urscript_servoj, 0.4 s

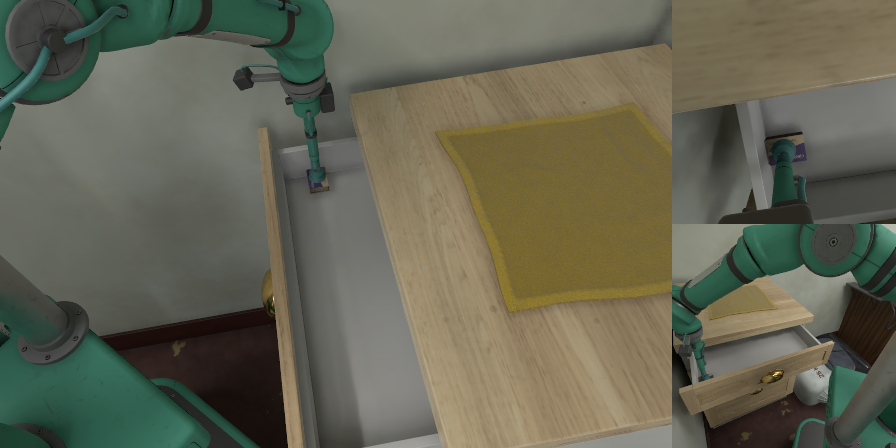R joints -94 35 25 66 -17 64 31, 13 638 743, 0 0 -100, 71 -70 0, 0. Torso joints 462. Camera 442 183 1424, -40 45 -80, 81 58 -7
servoj([-1.6445, 0.6167, 0.4322, 1.1445, -0.3026, 1.1142, 0.5486])
rq_move(255)
set_torso([0.462])

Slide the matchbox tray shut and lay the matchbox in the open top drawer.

servoj([-1.6472, 0.6220, 0.4322, 1.1393, -0.2997, 1.1104, 0.5501])
